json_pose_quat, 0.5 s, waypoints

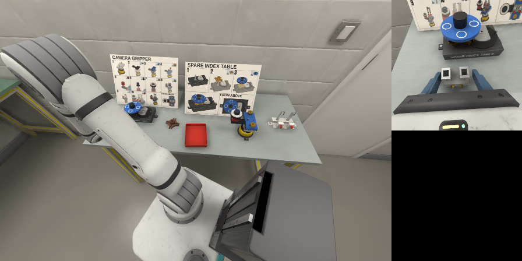R 553 -167 30, 28 -67 -69, -92 -39 0, 75. Base. Head -62 52. Camera -41 84 632, 29 -54 -79, -88 -47 0
{"arm": {"position": [0.553, -0.167, 0.030], "rotation": [0.219, 0.766, -0.508, 0.327], "gripper": 0.075}, "base": [0.000, 0.000, 0.000], "head": [-1.084, 0.906]}

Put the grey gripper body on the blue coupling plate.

{"arm": {"position": [0.554, -0.167, 0.030], "rotation": [0.219, 0.764, -0.511, 0.326], "gripper": 0.046}}
